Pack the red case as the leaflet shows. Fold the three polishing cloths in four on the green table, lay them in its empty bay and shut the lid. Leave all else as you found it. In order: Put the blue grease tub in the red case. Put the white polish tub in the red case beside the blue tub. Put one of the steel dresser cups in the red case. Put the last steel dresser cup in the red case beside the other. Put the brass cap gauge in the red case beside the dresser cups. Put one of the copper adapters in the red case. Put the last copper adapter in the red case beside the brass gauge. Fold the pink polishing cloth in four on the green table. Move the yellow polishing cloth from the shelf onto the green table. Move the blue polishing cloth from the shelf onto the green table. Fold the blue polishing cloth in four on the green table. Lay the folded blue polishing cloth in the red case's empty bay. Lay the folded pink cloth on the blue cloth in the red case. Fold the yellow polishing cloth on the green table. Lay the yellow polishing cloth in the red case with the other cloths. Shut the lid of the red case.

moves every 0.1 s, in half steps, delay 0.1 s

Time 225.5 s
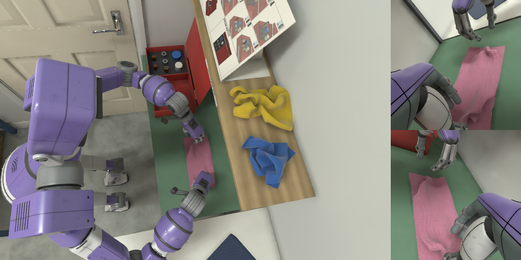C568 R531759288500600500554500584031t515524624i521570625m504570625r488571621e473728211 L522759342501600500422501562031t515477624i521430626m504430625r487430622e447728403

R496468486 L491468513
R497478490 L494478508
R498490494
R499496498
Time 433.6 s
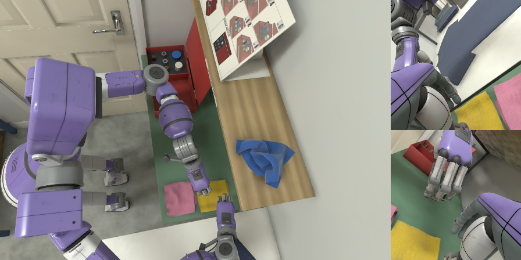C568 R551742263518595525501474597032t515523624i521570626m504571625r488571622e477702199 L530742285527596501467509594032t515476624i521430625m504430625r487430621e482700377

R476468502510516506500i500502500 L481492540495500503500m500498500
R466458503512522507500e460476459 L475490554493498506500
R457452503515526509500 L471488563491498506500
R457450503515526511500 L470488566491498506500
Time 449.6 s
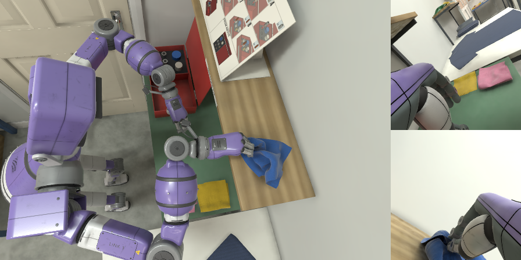C568 R556667304578563503563422503000t515542624i521550625m503546625r488547622e499683230 L505735344512597477453526584037t515479624i521428625m504427625r487427621e433696424

R468462502502494506500
R462472504502492506500
R455482503504490507500
R451490502506488509500e495488489
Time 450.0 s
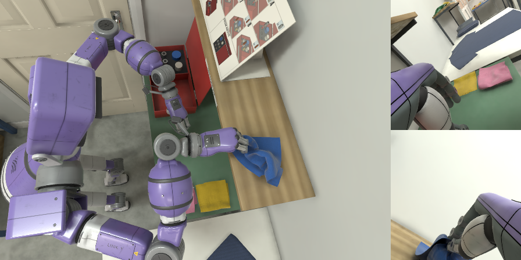C568 R547660305575566509566425506000t515542624i521550625m503546625r488547622e498679230 L505735344512597477453526584037t515479624i521428625m504427625r487427621e433696424

R449496503506488509500
R447498503506486509500
R447500503505486511500
R449502503505486511500
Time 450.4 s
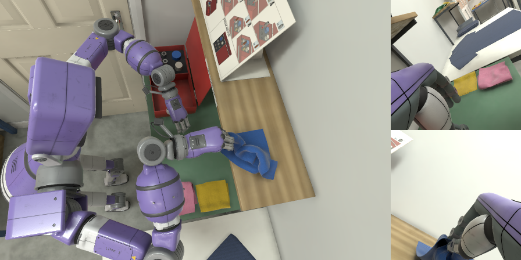C568 R534660306568571520571430510000t515542624i521549625m503546625r488547622e497678227 L505735344512597477453526584037t515479624i521428625m504427625r487427621e433696424

R449502503507486511500
R452508504507488513500
R456516505506490515500m502489493e499500496
R460526506506490517500
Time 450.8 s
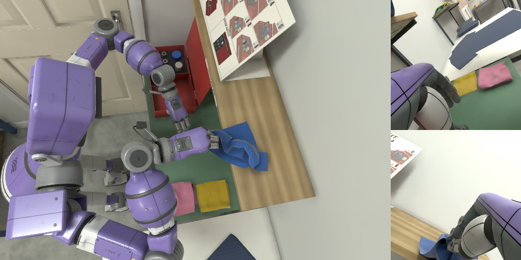C568 R525662307560575529575435512000t515542624i521549625m504546625r488547622e497679227 L505735344512597477453526584037t515479624i521428625m504427625r487427621e433696424

R464532505507490519500
R468538504507492521500
R469540506508492523500
R473540507506494523500
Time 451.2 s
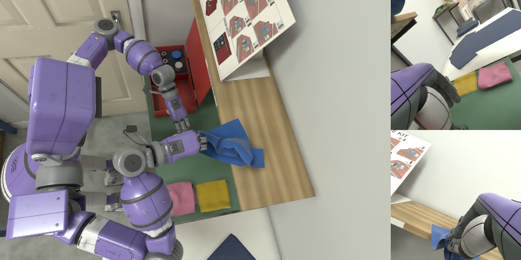C568 R516671309544581538584448514000t515542624i522550625m504546625r488547622e497683226 L505735344512597477453526584037t515479624i521428625m504427625r487427621e433695424

R481540505506498521500e498510492
R495542505504502522500e495496489
R507544504500508523500e499500498
R516542504499512521500e504510507
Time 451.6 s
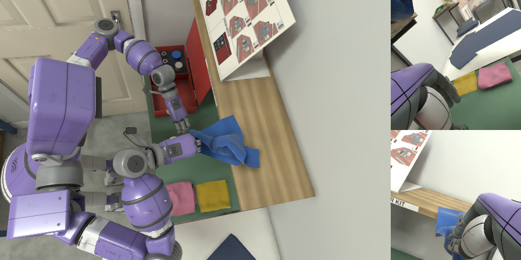C568 R515681310532587538592462510000t515542624i522550626m504546625r488547622e497685225 L505735344513597477453526584037t515479624i521428625m504427625r487427621e433696424

R520544507497514521500e504502507
R522542507498514523500e503496503
R521536503499512519500e501498504
R517530502500508515500e501504504
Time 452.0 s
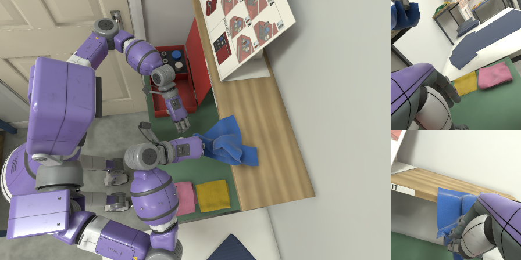C568 R519689311523591535597475502000t515543624i522550626m504546625r488547622e498685227 L505735344513597477453526584037t515479624i521428625m504427625r487427621e433696424

R509520502499506511500 Le499492502
R504508501
hold
hold
